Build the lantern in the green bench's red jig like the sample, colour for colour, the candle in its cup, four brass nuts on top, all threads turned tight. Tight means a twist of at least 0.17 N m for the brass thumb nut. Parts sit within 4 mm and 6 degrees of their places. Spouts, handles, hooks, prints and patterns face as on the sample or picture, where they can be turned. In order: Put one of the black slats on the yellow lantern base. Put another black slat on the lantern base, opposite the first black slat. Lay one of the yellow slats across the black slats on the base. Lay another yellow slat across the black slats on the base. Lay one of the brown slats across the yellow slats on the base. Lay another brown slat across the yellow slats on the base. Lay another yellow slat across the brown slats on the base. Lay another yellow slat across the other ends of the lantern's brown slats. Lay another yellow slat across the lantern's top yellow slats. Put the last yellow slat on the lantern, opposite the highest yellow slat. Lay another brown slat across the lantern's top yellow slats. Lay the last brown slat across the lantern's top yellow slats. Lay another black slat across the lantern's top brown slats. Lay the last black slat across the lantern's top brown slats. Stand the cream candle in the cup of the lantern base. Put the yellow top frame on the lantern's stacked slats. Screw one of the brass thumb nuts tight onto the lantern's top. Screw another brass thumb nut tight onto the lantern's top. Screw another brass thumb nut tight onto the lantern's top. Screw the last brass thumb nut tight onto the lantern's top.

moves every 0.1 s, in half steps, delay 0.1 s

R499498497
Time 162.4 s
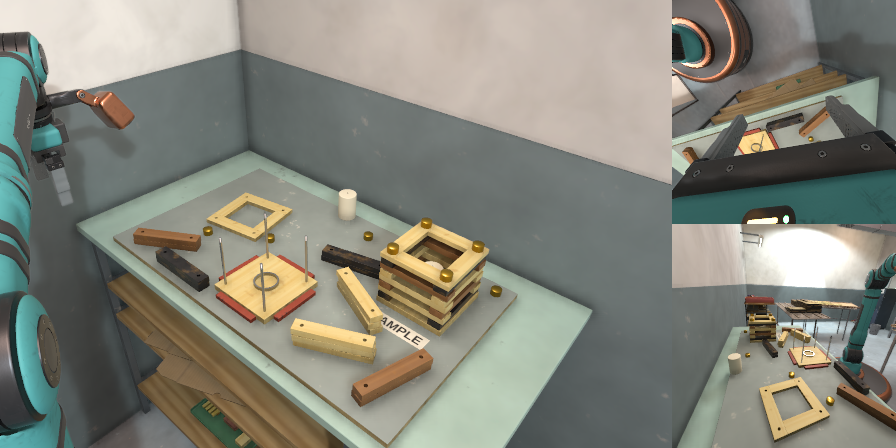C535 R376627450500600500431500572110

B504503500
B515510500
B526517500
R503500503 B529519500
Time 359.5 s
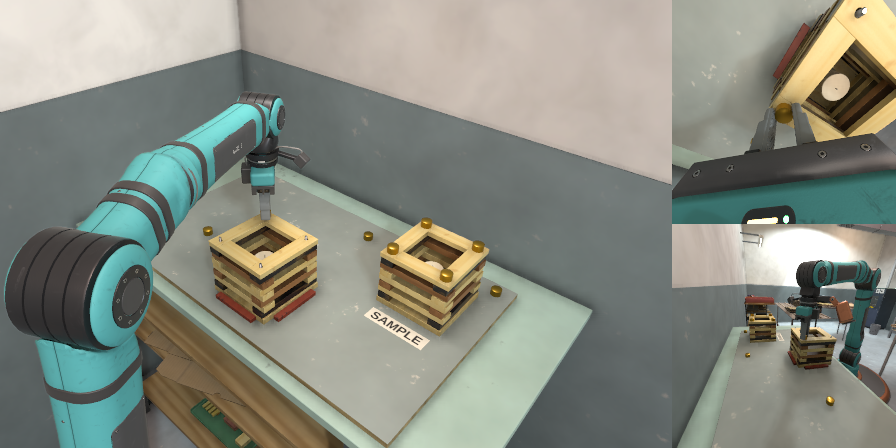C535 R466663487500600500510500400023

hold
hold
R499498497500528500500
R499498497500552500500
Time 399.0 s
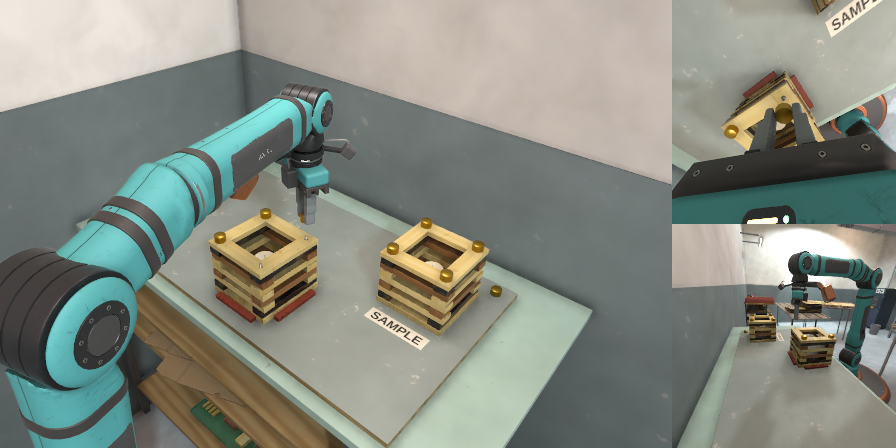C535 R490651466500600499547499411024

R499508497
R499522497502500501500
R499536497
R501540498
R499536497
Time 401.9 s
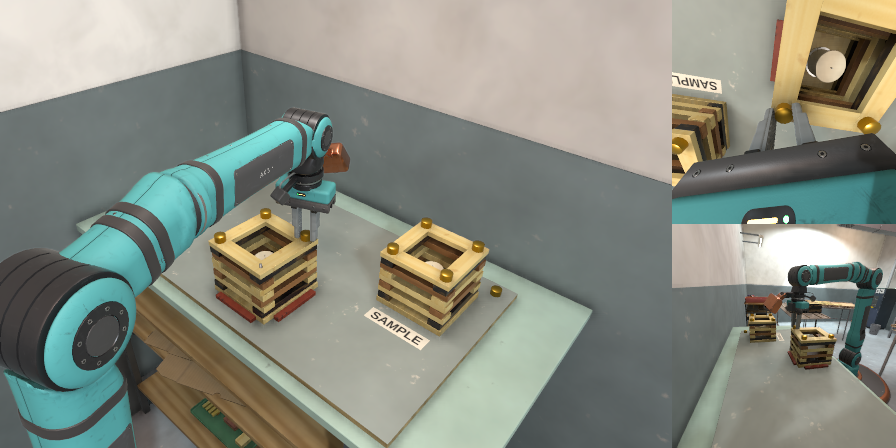C535 R489662466500600500412500548024

R501498498498622499500
R501498496498620499500
R501498496498620499500
R501498496498622499500
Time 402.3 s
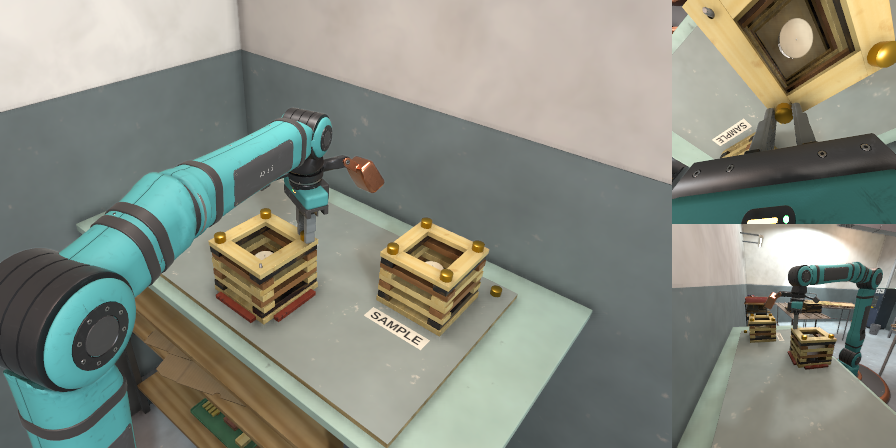C535 R489662466500600500462500592024

R501498496498622499500
R501498496498622499500
R501498496500622500500
R501498496500622500500
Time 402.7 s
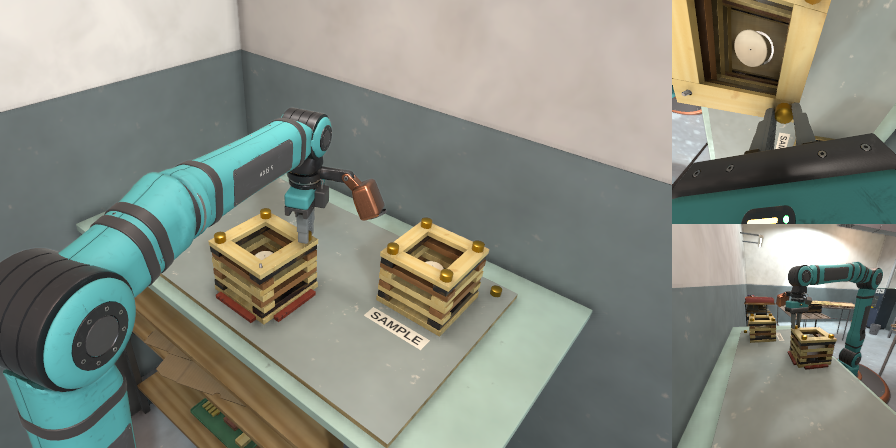C535 R489662466500600500537500593024

R501498496499622502500
R501498496499616502500
R501498496499590502500
R501498496499558502510
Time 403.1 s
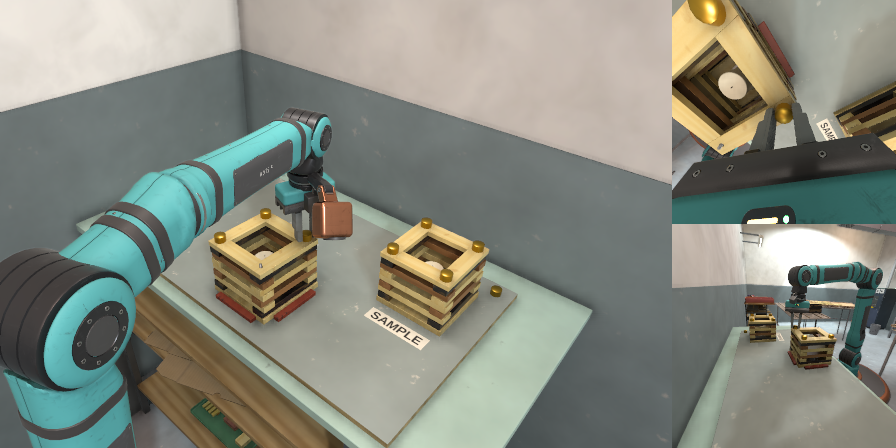C535 R489663466500600500594500534024

R501498496499528502500
hold
R499498497
R499498497500494500500
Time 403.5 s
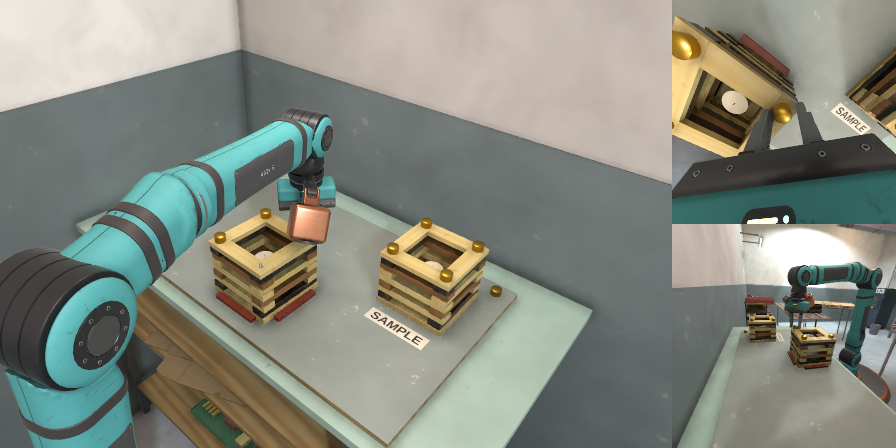C535 R490663466500600500599500516034

R499498497500468500500
R499498497500436500500
R499496497500406500500
R499496497500390500500
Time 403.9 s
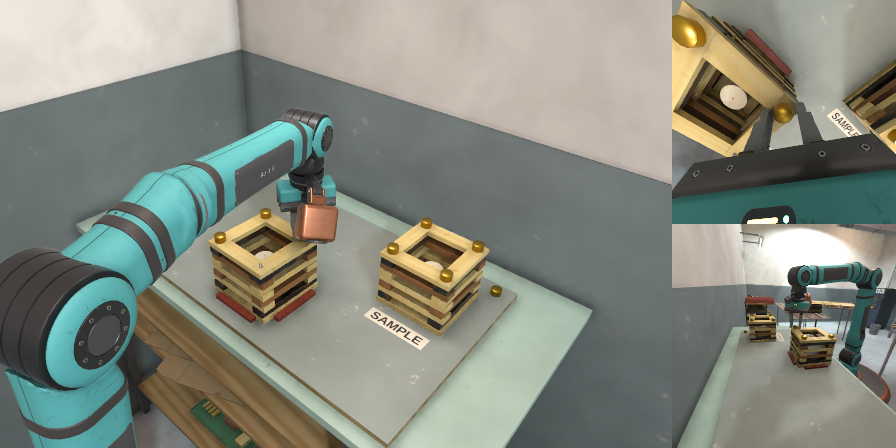C535 R490663466500600500594500533034

R499496497500382500500
R501498498502380501500
R501498498502380501500
R501498498503380499500
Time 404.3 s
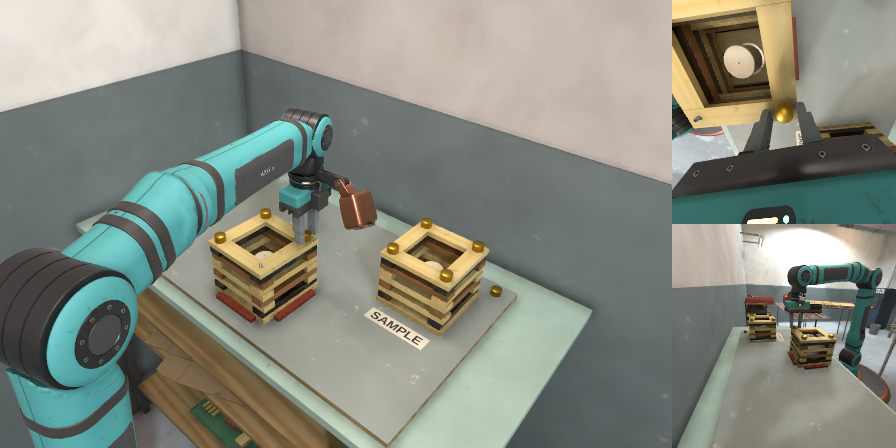C535 R490663466500600499540501592034

R499498497501380498500
R499498497501380498500
R499498497500380500500
R499496497502380501500
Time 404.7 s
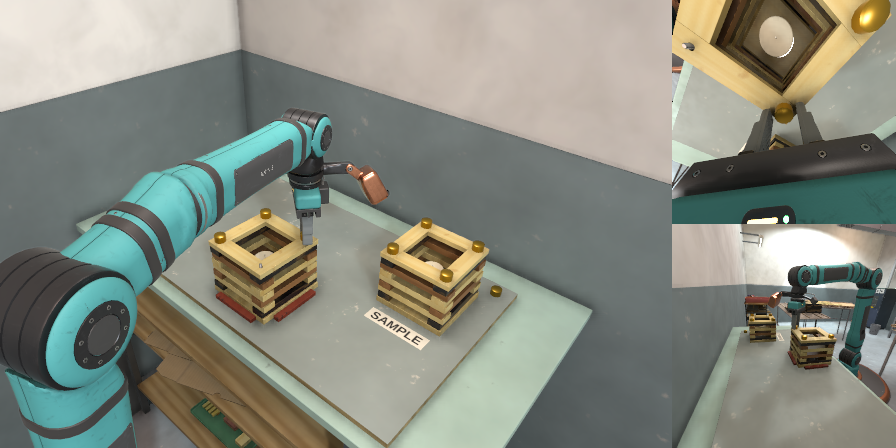C535 R490663466500600499475501597034

R499496496502380501500
R501496496502380501500
R501498498500380500500
R501498498500380500500
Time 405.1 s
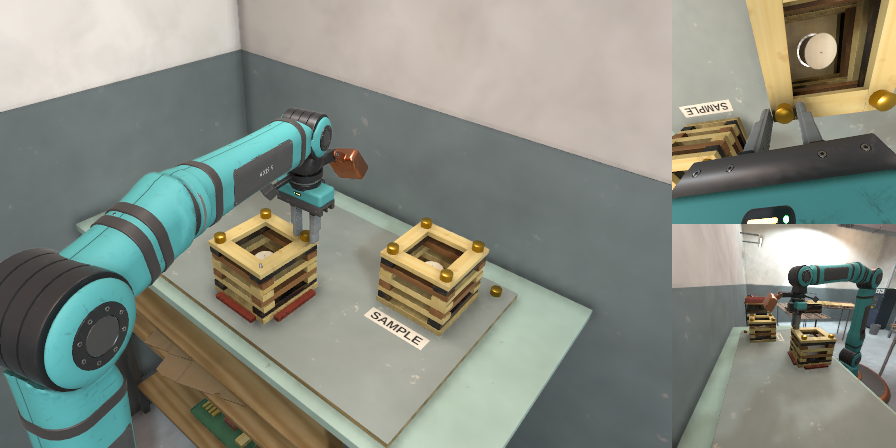C535 R490663466500600500415500552034

R499498497500380500500
R499498497500380500500
R499498497499380502500
R501498498499380502500
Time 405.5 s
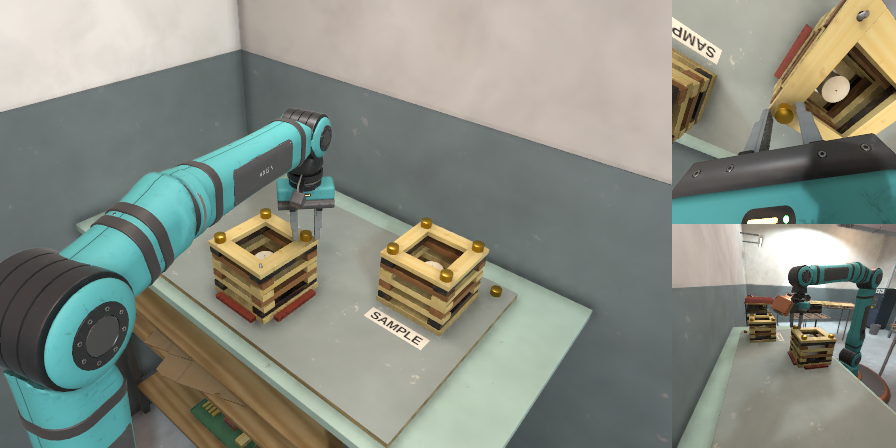C535 R490663466501600500402501478034

R501496498499380502500
R499496497500382500500
R499498497500390500500
R499498497500406500500
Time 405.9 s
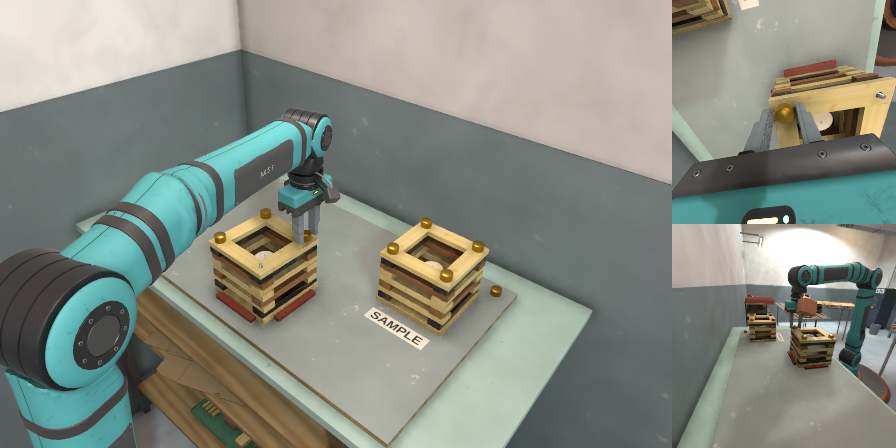C535 R490663466500600500445500417034

R501498498499438502500
hold
hold
R499498496500500500466
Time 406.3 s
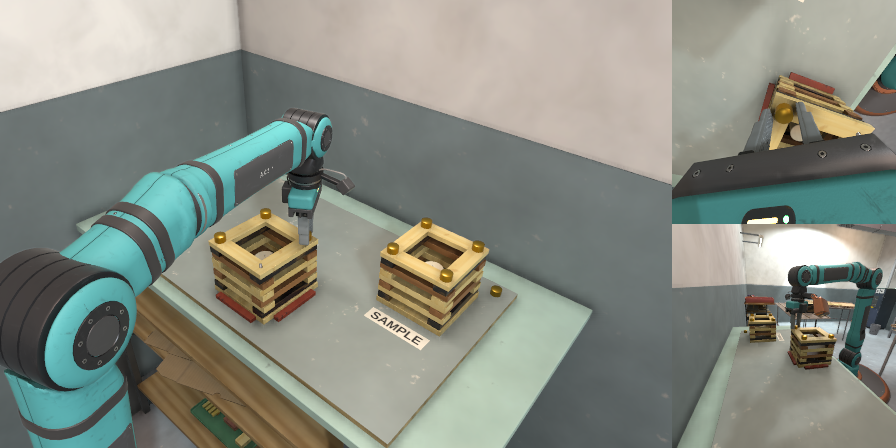C535 R490663466500600500487500401034

hold
hold
hold
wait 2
R499498497500534500500
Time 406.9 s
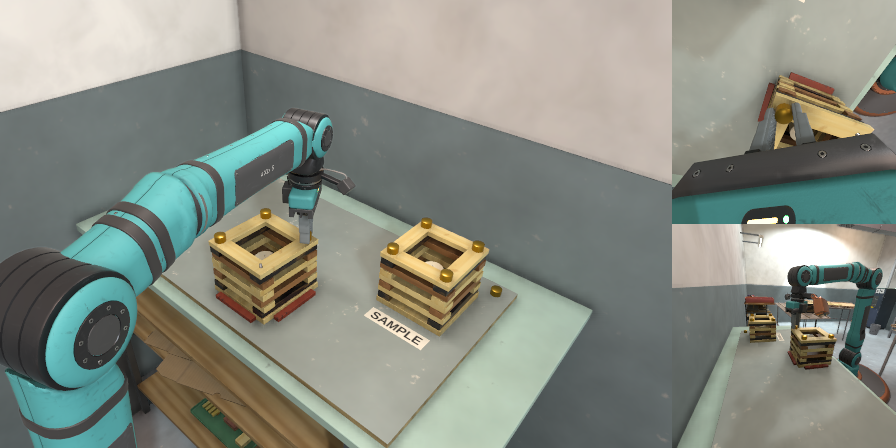C535 R490663466500600500487500401023

R499498497500570500500
R499498497500602500500
R499496497500616500500
R499496497500622500500
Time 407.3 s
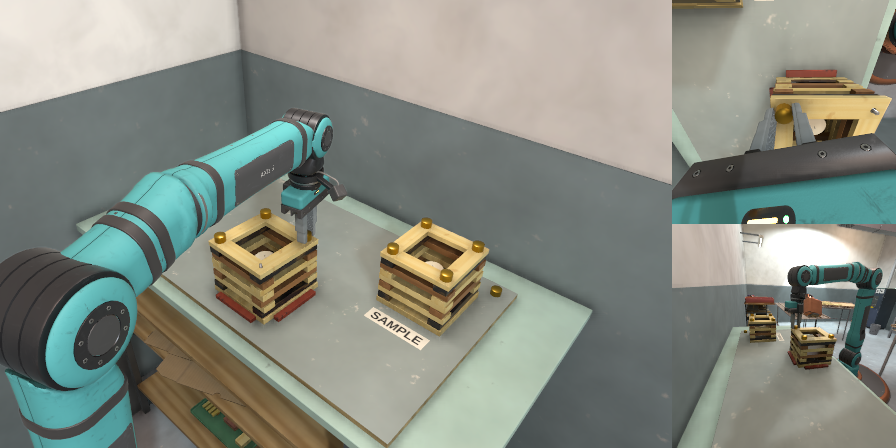C535 R490663466500600500445500417023

R501496498500624500500
R501496498500626500500
R501496498500626500500
R501496498500626500500
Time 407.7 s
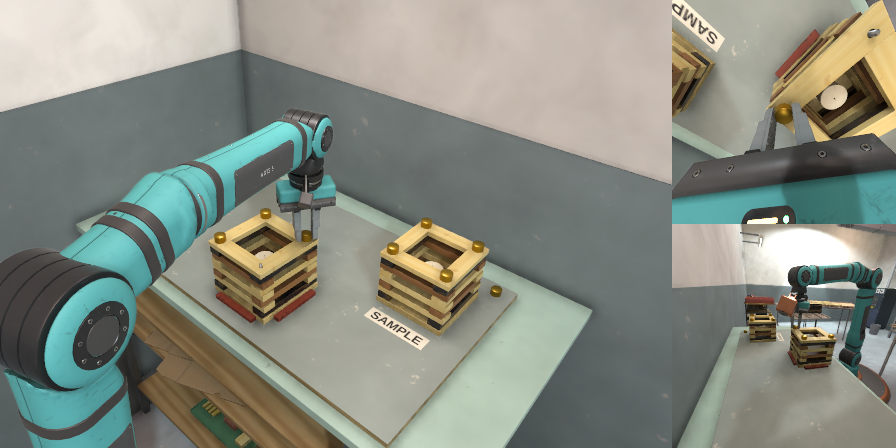C535 R490663466500600500402500481023

R501496498500626500500
R501496498500626500500
R501496498500626500500
R501496498498626499500
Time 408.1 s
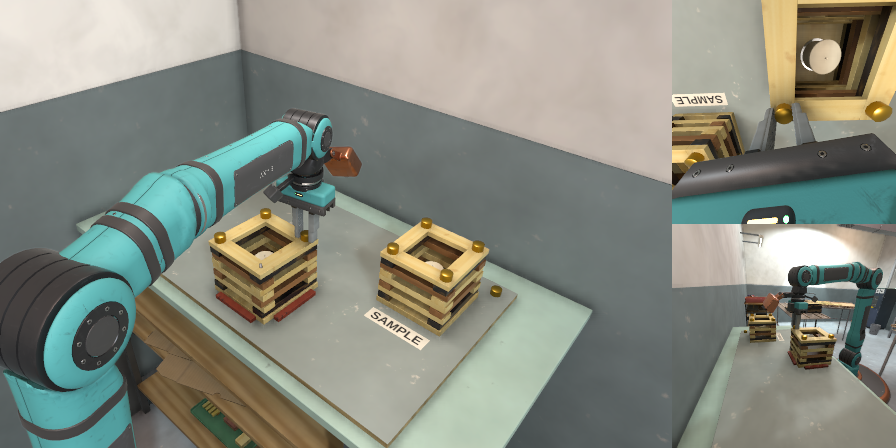C535 R489663466500600500418500558023

R501496498498626499500
R501496496500626500500
R501496496498626499500
R501496496498626499500
